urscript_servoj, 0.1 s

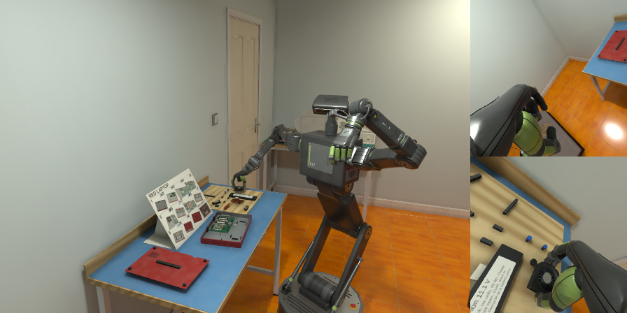R joints 88 124 -127 122 -157 56 -81, 171 -585 43, 0 -1 -100, 35 -94 0, 53, tips 14 12 124, 24 79 125, 6 81 125, -10 41 57, -22 41 52. L joints 125 59 -81 87 86 -99 32, 481 356 505, -1 1 -100, -100 -9 1, 18, tips 17 -23 106, 17 -70 108, 6 -43 74, -10 -40 66, -22 -39 60. Torso joints 449. Base. Camera 1489 998 877, -60 -74 -29, -78 63 0
servoj([1.5438, 2.1657, -2.2115, 2.1356, -2.7328, 0.9782, -1.4097]) # right
rq_move(114) # right
set_thumb([0.014, 0.012, 0.124]) # right
set_index([0.024, 0.079, 0.125]) # right
set_middle([0.006, 0.081, 0.125]) # right
set_ring([-0.010, 0.041, 0.057]) # right
set_little([-0.022, 0.041, 0.052]) # right
servoj([2.1799, 1.0300, -1.4148, 1.5256, 1.4993, -1.7299, 0.5498]) # left
rq_move(206) # left
set_thumb([0.017, -0.023, 0.106]) # left
set_index([0.017, -0.070, 0.108]) # left
set_middle([0.006, -0.043, 0.074]) # left
set_ring([-0.010, -0.040, 0.066]) # left
set_little([-0.022, -0.039, 0.060]) # left
set_torso([0.449])
set_base([0.000, 0.000, 0.0000])

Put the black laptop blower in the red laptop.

servoj([1.5330, 2.1883, -2.1659, 2.1574, -2.6968, 0.9924, -1.4497]) # right
rq_move(153) # right
set_thumb([0.016, 0.030, 0.122]) # right
set_index([0.022, 0.067, 0.123]) # right
set_middle([0.006, 0.078, 0.125]) # right
set_ring([-0.010, 0.042, 0.056]) # right
set_little([-0.022, 0.042, 0.051]) # right
servoj([2.1768, 1.0337, -1.4155, 1.5319, 1.4989, -1.7265, 0.5525]) # left
rq_move(205) # left
set_thumb([0.017, -0.023, 0.107]) # left
set_little([-0.021, -0.039, 0.060]) # left
set_torso([0.451])
set_base([0.000, 0.000, -0.0001])
